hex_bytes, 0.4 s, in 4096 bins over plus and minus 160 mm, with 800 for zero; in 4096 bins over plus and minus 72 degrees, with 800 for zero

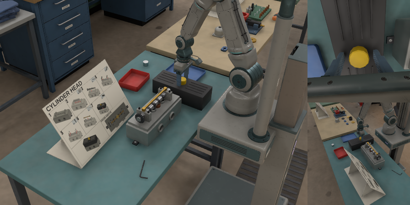R 145 1045 1524, 0 100 0, -55 0 -84, 62. Camera 1144, 0 61 79, 100 0 0

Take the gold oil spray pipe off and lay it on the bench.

8118237FC8008008006EC
